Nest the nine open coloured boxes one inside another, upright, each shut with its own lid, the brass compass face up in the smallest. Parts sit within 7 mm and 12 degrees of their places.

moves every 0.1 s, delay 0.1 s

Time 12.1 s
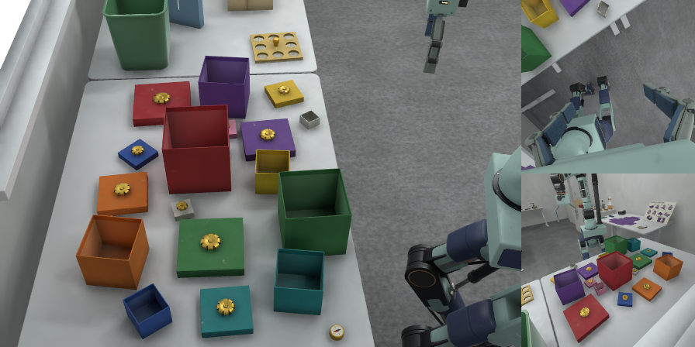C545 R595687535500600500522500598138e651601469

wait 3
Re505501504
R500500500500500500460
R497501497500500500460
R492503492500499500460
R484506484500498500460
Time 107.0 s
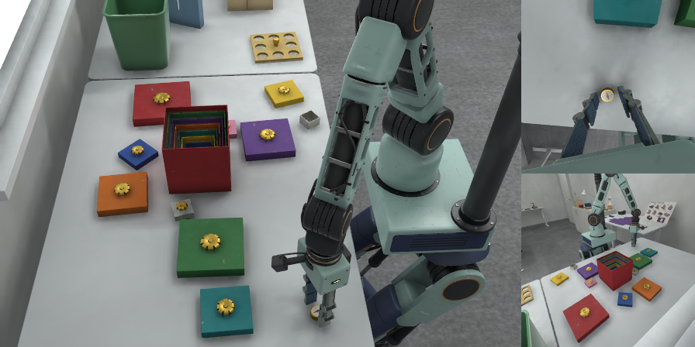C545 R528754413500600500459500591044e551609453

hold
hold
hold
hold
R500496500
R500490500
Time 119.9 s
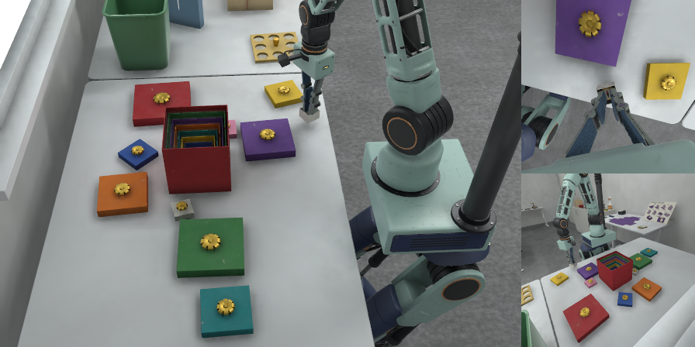C545 R532744561500600500444500583013e555608510

R476466484500504500500
R469466480500506500500
R463467477500508500500
R461470475499508500500
R459472474499509500500
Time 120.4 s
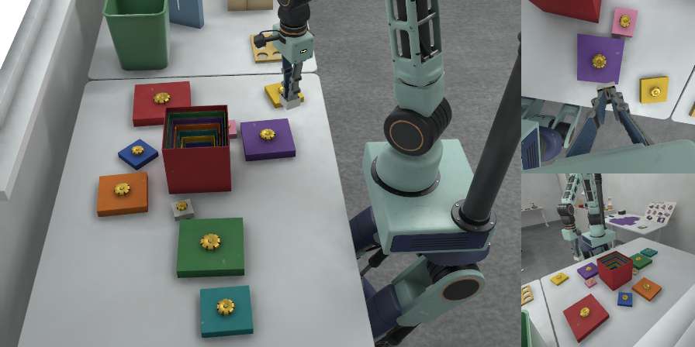C545 R516726551500600501453499588013e561603497

R459475474499510500500
R457477473499510500500
R456478473500510500500
R455481472500511500500
R455484472499511501500
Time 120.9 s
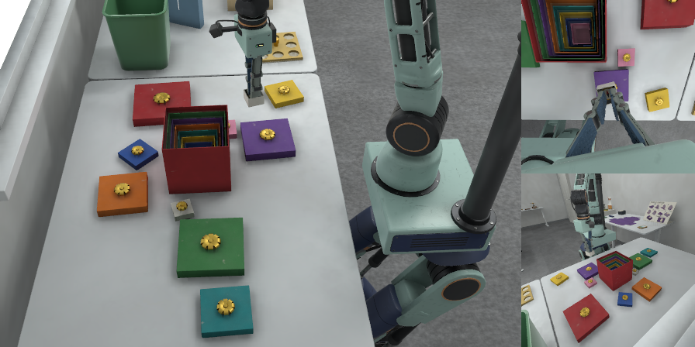C545 R493712536500600501471499596013e559603492

R456490472499510501500
R456496472500510500500
R458506474500509500500
R463518477500507501500
R472528483500505501500
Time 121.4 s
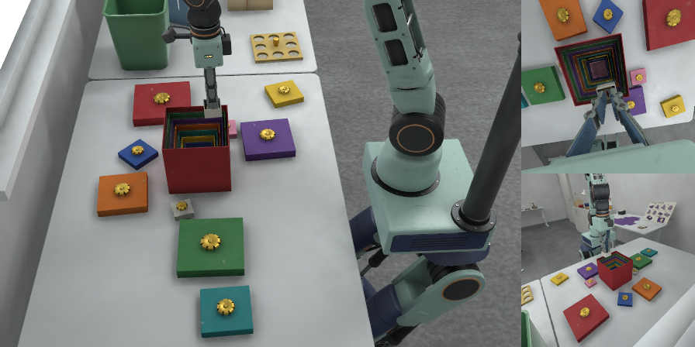C545 R470711521501600500489500599013e546607491

R480536488500503501500
R487539493
R494536497
R498530499500500501500
R500524500
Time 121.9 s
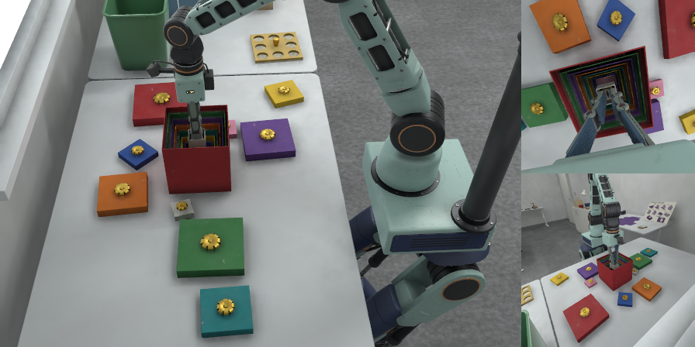C545 R462729516501600500493500600013e533614492

R501517500
R501510500
R500505500
R500502500
R500501501
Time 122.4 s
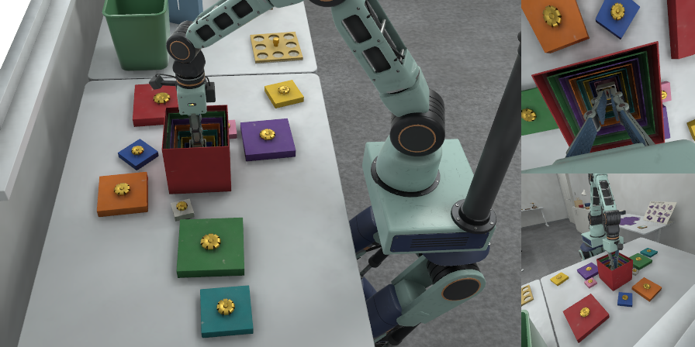C545 R462736516500600500493500600013e530616492

hold
R500500500
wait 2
R500504499
R500509498
R500516498
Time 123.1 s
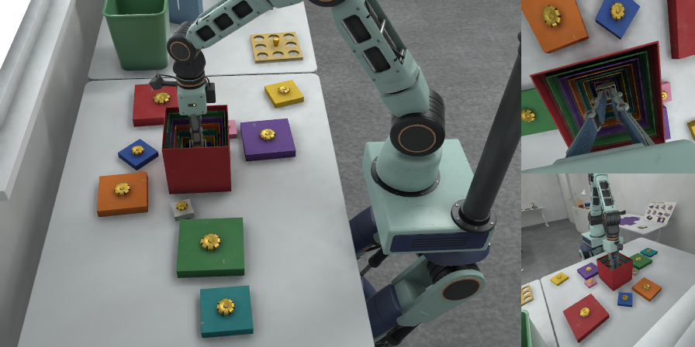C545 R462737516500600500493500600013e529616493

R500520500
R501519500
R500514500
R500509500
R500505500
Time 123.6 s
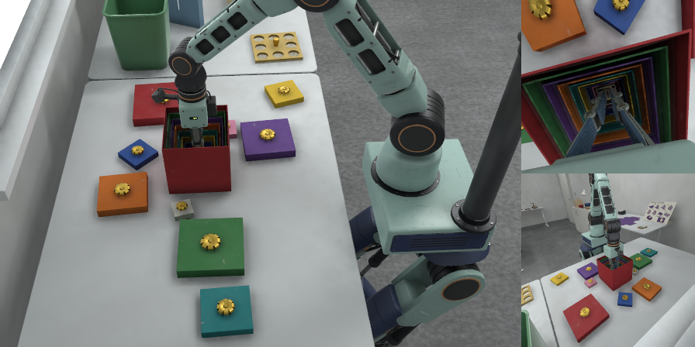C545 R462746516500600500493500600013e525619494

hold
R500501500
hold
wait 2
R500500500500501500493
R500500500500501500493
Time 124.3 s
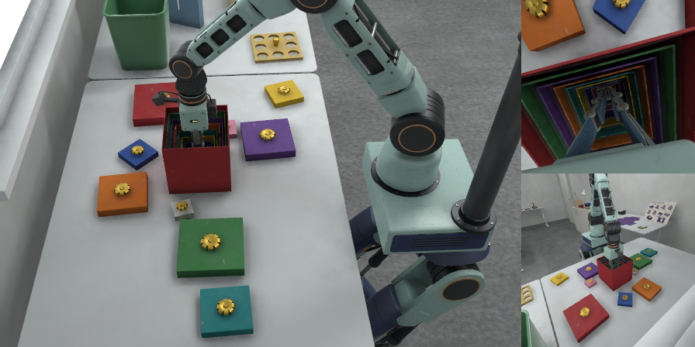C545 R462748516500600500493500600013e524620494

R500500500500500500493
R500500500500499500495
R500496500
R500490500
R500480500
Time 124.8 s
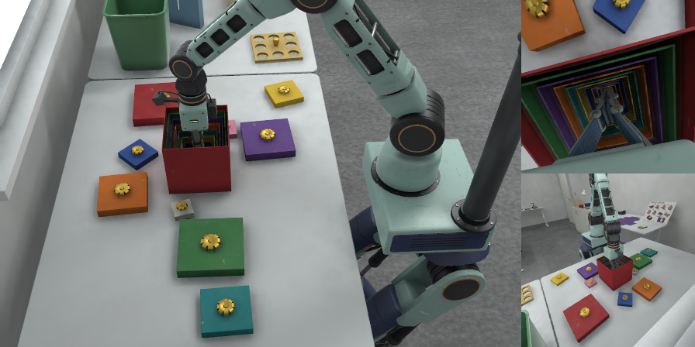C545 R462747516500600500493500600000e525620494

R500469500
R500460497
R499454493
R496452486500498500500
R494457478500496500500
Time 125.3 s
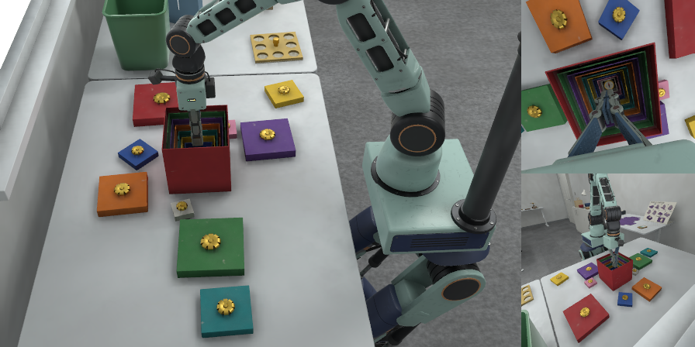C545 R462729514500600500493500600000e533613491

R492467468500493499500
R490479459499491499500
R489492456499490499500
R489503459500491500500
R491517465500493500500
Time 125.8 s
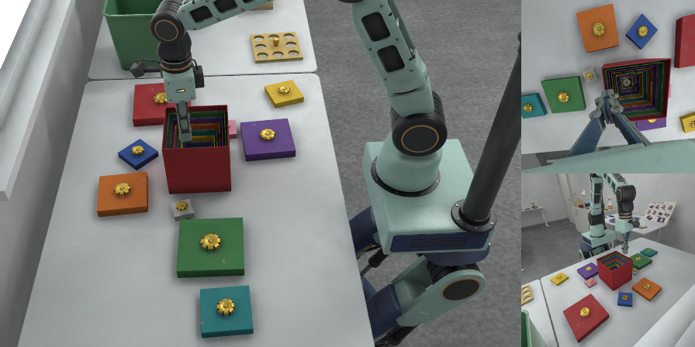C545 R457714496500600500480500598000e538610485

R492530471500494500500
R494538479499496500500
R497540487499498500500
R498534494
R499527497
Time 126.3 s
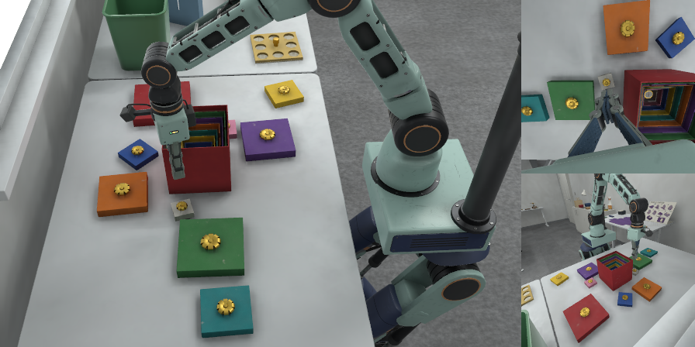C545 R454729483501600500470500596000e529615482

R500518499
R500510500
R500505500
hold
hold
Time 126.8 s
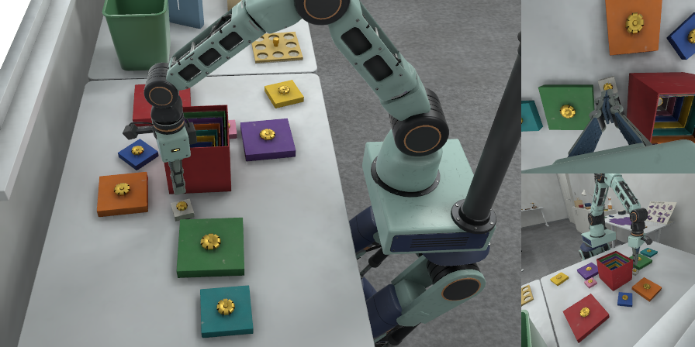C545 R453739482500600500470500595000e525618481

R500500501
hold
hold
hold
R500504500500500500540
R500507500500500500540
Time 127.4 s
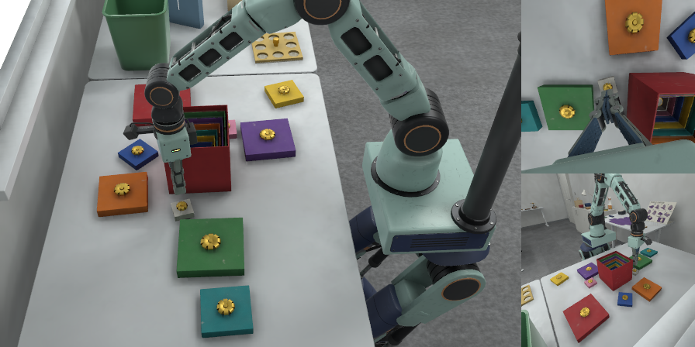C545 R453739482500600500470500595000e525618482

R500509500500500500540
R500509500
R500509500
R500509500
R500509500
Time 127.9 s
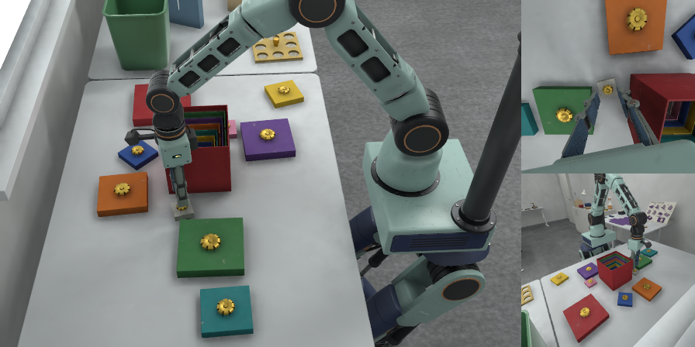C545 R453743482500600500470501595041e523620482

R500509500
R500508500
R500508500
R500508500
R500507500
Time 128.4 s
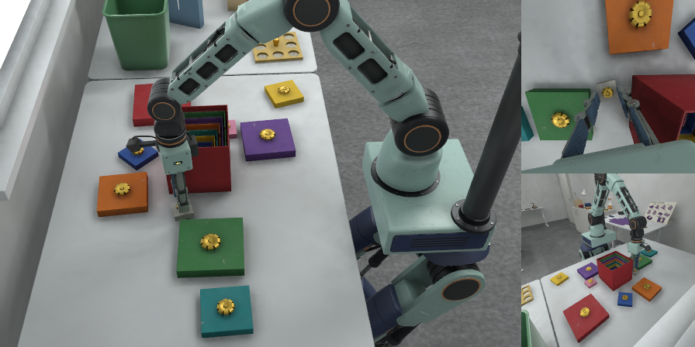C545 R454748482500600500470501595041e520622482

R500504500501500500500
hold
hold
hold
R500500500500500500483
hold
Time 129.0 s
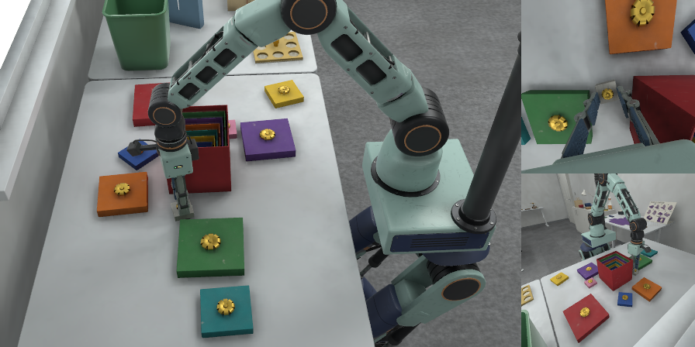C545 R454750482500600500470500596041e520622481

hold
hold
hold
hold
R500497500
R500490500
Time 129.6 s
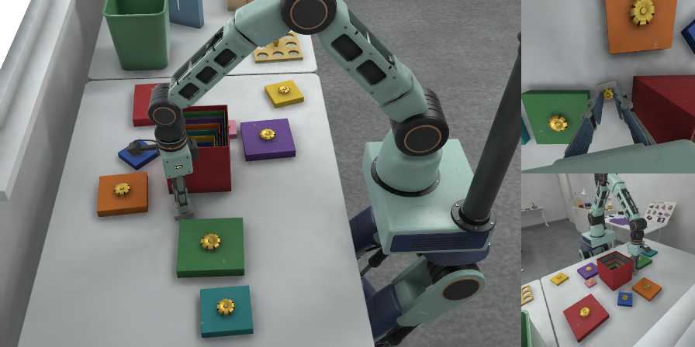C545 R454750482500600500470500596024e520623481

R500480500
R500470500
R500461501
R501452502
R502449504
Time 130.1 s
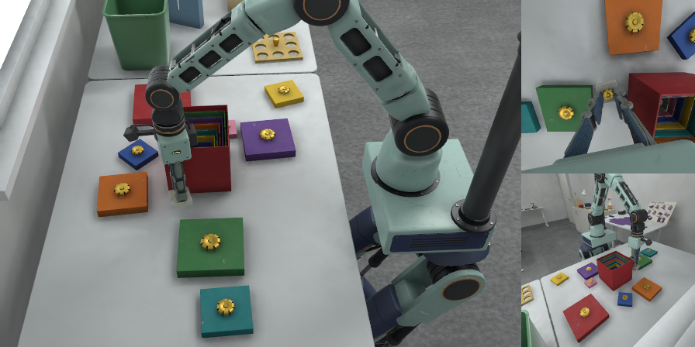C545 R453737482500600500470499595024e526617481

R502448506500501500500
R503454508500502500500
R503459511500502500500
R504470515500502500500
R505484519501504501500
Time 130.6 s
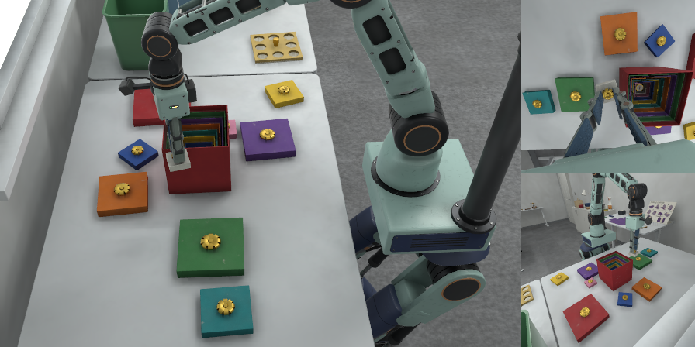C545 R455711486499600501472499596024e538610482

R507493527501506502500
R510499536502508502500
R511506541502509502500
R510514540502509502500
R509523535502507502500
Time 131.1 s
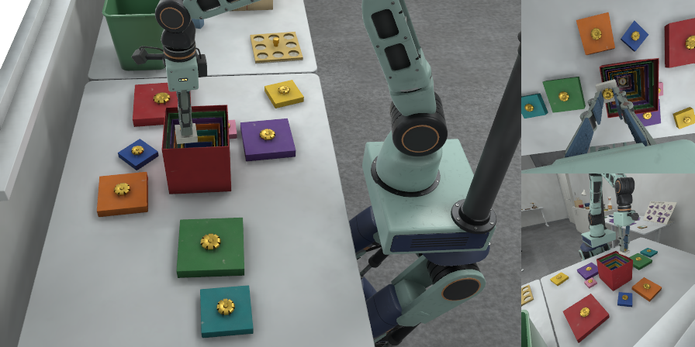C545 R459707502496600503484496599024e543608485

R507534528501505502500
R505539518501503501500
R503541510
R501534504
R500525501
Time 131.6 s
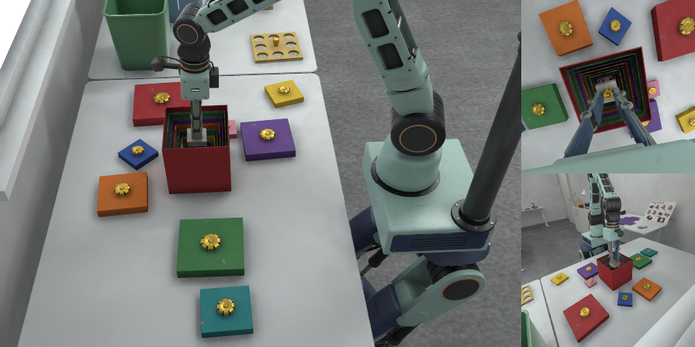C545 R462725515494600505493494600024e538610489

R500518500
R500510500
R500505500
hold
R500501499
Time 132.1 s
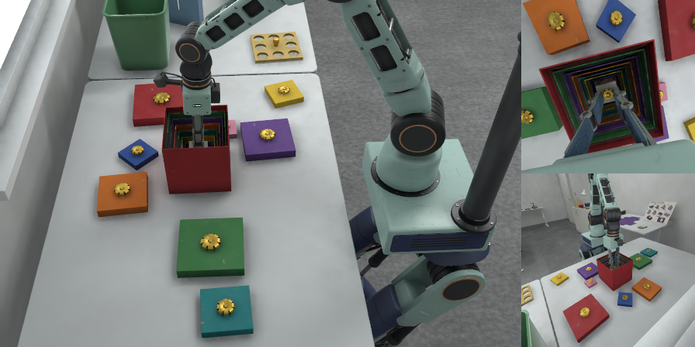C545 R462734516494600505493494600024e534613490

hold
hold
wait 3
R500501501
R500503501
R500504500
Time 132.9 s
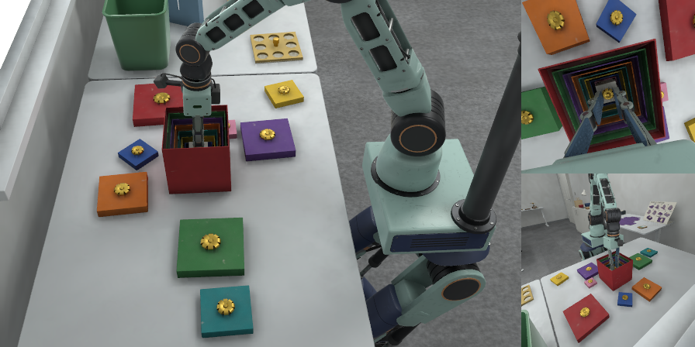C545 R462735516494600506493494600024e534613490

R500505500
R501506499
R501507499
R501506499
R500505500
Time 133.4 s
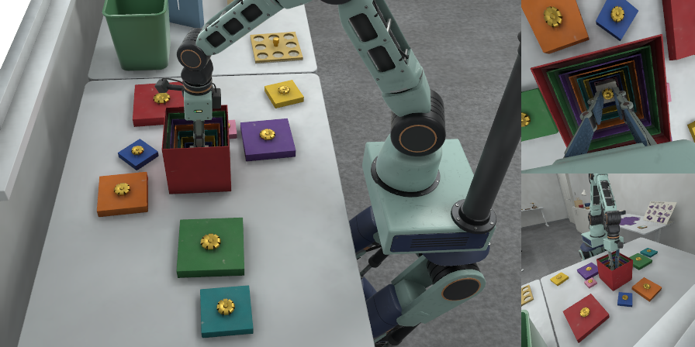C545 R463738515494600506493494600024e533614490

R499504501
R498504501
R498504501
R499504501499500499500
R500504501497500497500
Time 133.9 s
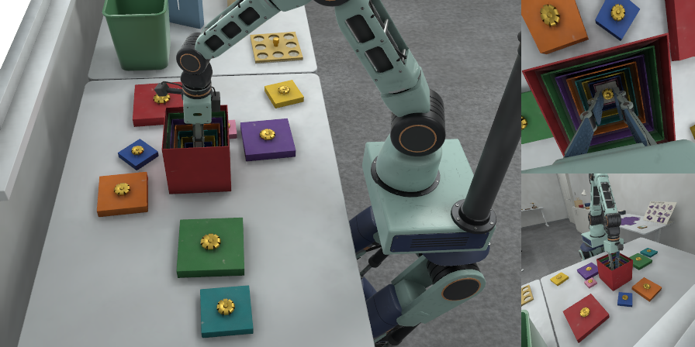C545 R462740516494600505493494600024e531615491

R499504501496500496500
R499503501497501496500
R500502500498500497500
R500501500
hold
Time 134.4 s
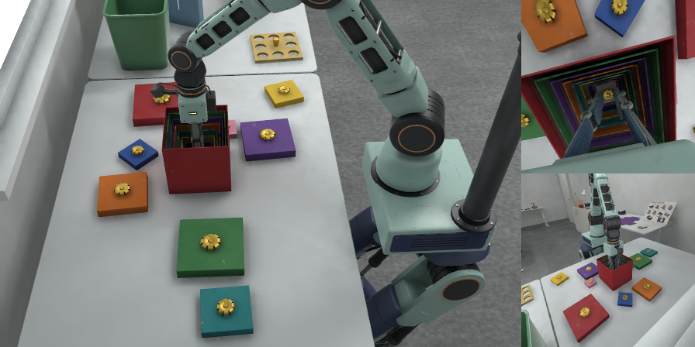C545 R462742516500600500492500600024e527618493

hold
R500500500500500500505
hold
hold
hold
R500496500
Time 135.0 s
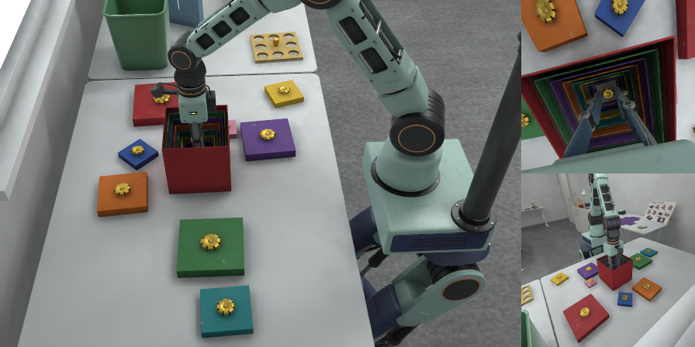C545 R462742516500600500492500600030e527618494

R500490500
R500479500
R500468500
R501459504
R504454510
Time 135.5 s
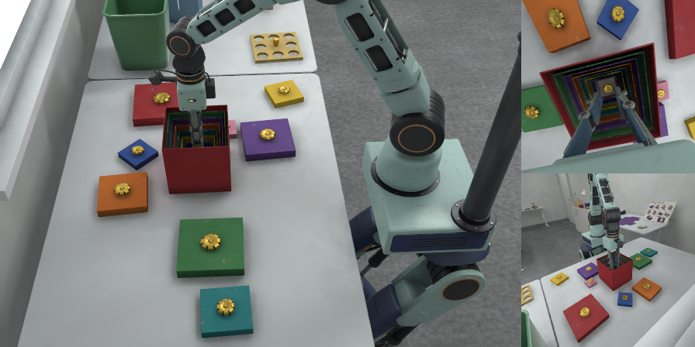C545 R462731516500600500492500600029e531615493

R508459519
R512467530
R515478539499499500500
R517489545499498500500
R517497546
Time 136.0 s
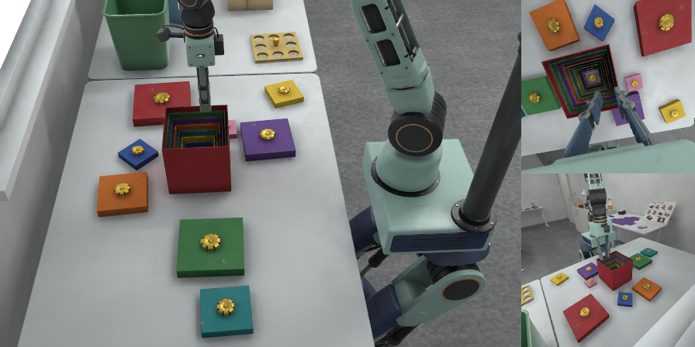C545 R468713531499600500491500600029e540610495

R516506541500499499500
R513517535
R510530528501499500500
R508539520
R505542512
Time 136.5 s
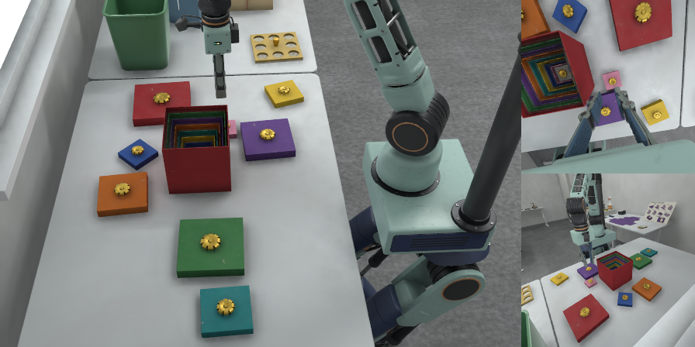C545 R475722551500600499489501599029e539613503

R502538506
R500529503
R501520501
R501511500
R500505500
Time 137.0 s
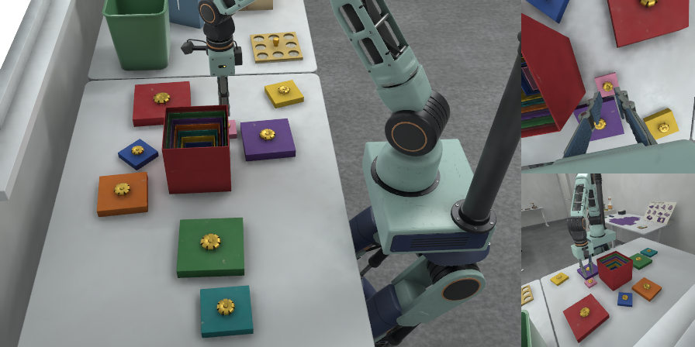C545 R476738553500600500489500599029e532618508

R500503500
hold
hold
hold
R499507500500500500514
R499515500
